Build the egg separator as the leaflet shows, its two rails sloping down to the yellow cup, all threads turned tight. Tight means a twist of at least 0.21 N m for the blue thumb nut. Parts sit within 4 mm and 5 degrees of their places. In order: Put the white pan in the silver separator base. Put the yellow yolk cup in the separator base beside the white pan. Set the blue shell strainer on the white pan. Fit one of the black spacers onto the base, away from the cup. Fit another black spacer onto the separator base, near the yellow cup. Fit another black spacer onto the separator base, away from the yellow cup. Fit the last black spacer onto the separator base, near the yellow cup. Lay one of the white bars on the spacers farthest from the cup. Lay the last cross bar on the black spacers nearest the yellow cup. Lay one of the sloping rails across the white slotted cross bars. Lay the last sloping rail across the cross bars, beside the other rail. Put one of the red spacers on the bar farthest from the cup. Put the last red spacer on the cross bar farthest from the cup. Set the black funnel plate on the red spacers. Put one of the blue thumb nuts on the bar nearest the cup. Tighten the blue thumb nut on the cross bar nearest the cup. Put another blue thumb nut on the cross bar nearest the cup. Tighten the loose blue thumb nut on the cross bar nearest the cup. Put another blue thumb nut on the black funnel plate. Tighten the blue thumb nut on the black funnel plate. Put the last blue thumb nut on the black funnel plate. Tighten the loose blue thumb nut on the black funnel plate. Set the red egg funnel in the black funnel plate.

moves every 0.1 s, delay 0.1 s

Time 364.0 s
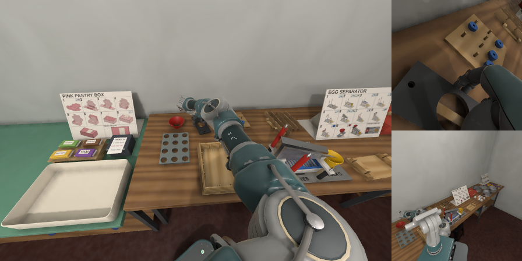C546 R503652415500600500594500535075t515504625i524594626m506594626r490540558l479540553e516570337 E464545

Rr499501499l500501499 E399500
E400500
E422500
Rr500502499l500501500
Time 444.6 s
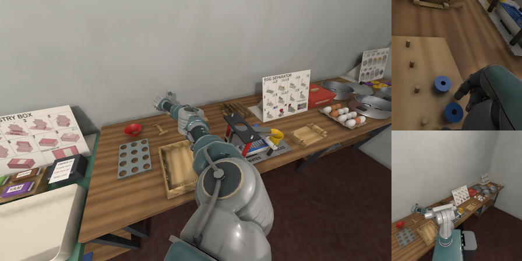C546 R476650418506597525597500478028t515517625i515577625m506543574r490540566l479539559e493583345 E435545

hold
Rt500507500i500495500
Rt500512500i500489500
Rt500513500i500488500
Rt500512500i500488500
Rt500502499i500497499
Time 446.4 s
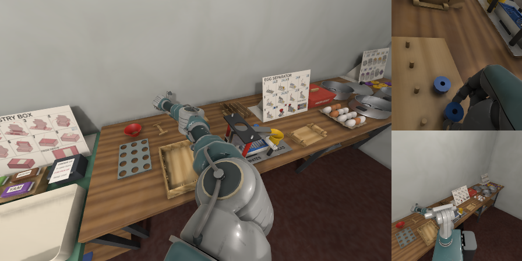C546 R476649418506597525597500478012t515528624i516567625m506543565r490541558l479540553e494583345 E435545

R495457501502491502500m500501499r499501499l500501499
R492456504502486503500
R491460505502483504500
R489462506503482504500
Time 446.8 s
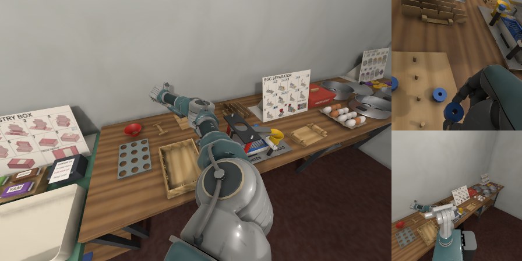C546 R473634419501596527599503488012t515528624i516567625m506544563r490542556l478542551e504577349 E435545

R490462505503482504500
R491462502503482504500
R493462499504482503500
R494463495504482502500
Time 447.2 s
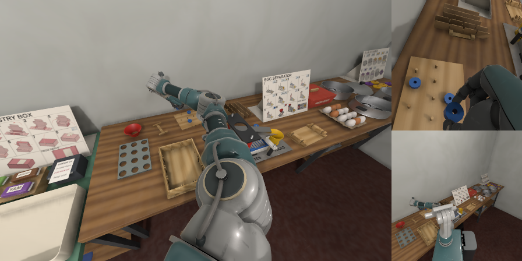C546 R469618422488595529599508514012t515528624i516567625m506544563r490542556l478542551e513571351 E435545

R496464493504482501500
R497465490504482501500
R498466488505482501500
R499467485505482500500
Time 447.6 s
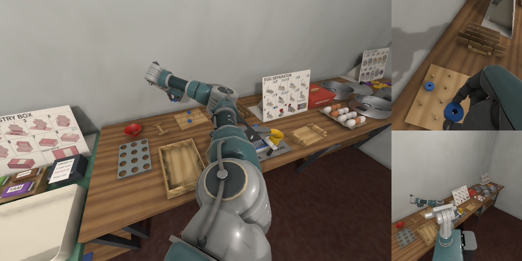C546 R466604420479593530592508539012t515528624i516567625m506544563r490542556l478542551e523566351 E435545

R501468482505482499500
R502470479505482499500
R503472477506483498500
R504474475506483498500
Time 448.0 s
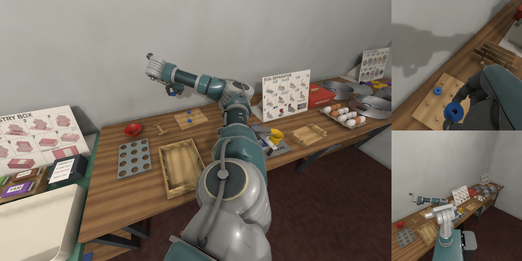C546 R465591413472591531579504561012t515528624i516567625m506544563r490542556l478542551e534560349 E435545

R505475473506483497500
R505475472506482497500
R505477473505484497500
R503485482503489498500
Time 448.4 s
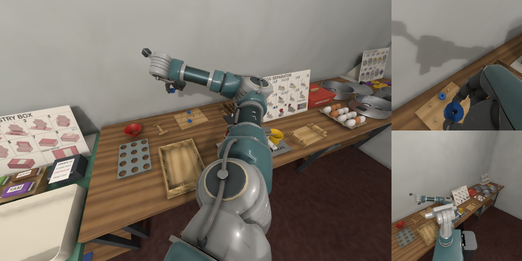C546 R467581403468589532562494578012t515528624i516567625m506544563r490542556l478542551e545554346 E435545

hold
R500499499
hold
hold
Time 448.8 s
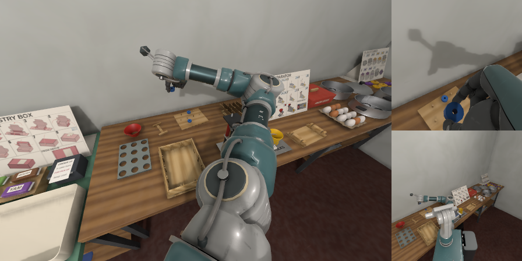C546 R467577399467589531554491584012t515528624i516567625m506544563r490542556l478542551e549552344 E435545

hold
hold
R500499499
hold
hold
